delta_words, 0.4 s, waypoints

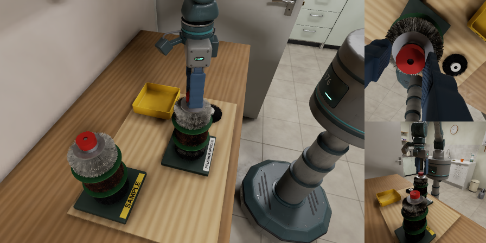R 31 338 417, 0 100 1, -6 -1 100, 46. Camera 1443, 1 74 67, 100 -1 0

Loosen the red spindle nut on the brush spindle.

R right 8 cw 26
